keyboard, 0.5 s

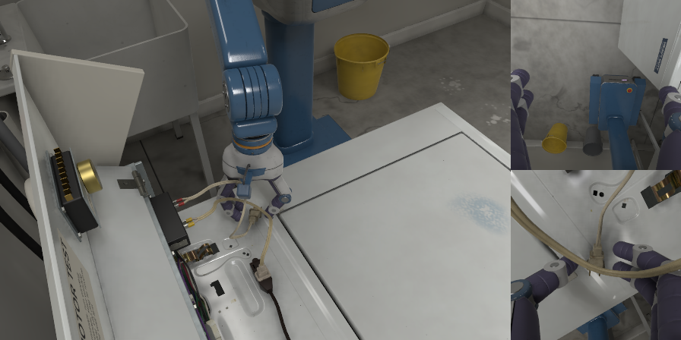R -54 595 465, -8 99 -7, -99 -7 12, 35, tips 0 -26 145, 12 25 147, -12 25 147. L 584 429 742, 1 100 0, -90 0 -44, 126, tips 0 75 145, 12 -74 147, -12 -74 147. Camera 628, -6 73 68, 100 9 0

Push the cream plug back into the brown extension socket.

R> f15 w2 i1 e4 l2
